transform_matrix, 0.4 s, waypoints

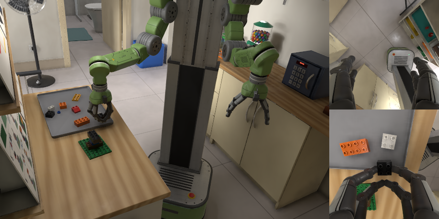R 368 -326 53, -1 0 -100, -76 65 0, 26, tips 19 -20 146, 18 22 146, -18 5 145, -18 -5 145. L 354 292 204, 0 0 -100, 0 -100 0, 126, tips 18 74 147, 18 -74 147, -18 -74 147, -18 74 147. Base. Camera 1341 169 781, -83 -18 -53, -25 96 7
right matrix: -0.654 -0.756 -0.006 0.368 -0.756 0.654 -0.004 -0.326 0.007 0.002 -1.000 0.053; gripper: 0.026; thumb: 0.019 -0.020 0.146; index: 0.018 0.022 0.146; middle: -0.018 0.005 0.145; ring: -0.018 -0.005 0.145
left matrix: 1.000 0.000 -0.001 0.354 0.000 -1.000 0.001 0.292 -0.001 -0.001 -1.000 0.204; gripper: 0.126; thumb: 0.018 0.074 0.147; index: 0.018 -0.074 0.147; middle: -0.018 -0.074 0.147; ring: -0.018 0.074 0.147
base: 0.000 0.000 0.000

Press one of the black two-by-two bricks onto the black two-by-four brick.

right matrix: -0.654 -0.757 -0.009 0.448 -0.757 0.654 -0.003 -0.301 0.008 0.005 -1.000 0.100; gripper: 0.011; thumb: 0.019 -0.005 0.140; index: 0.018 0.000 0.138; middle: -0.018 -0.013 0.135; ring: -0.018 0.013 0.135
left matrix: 1.000 -0.001 -0.001 0.353 -0.001 -1.000 0.000 0.292 -0.001 0.000 -1.000 0.205
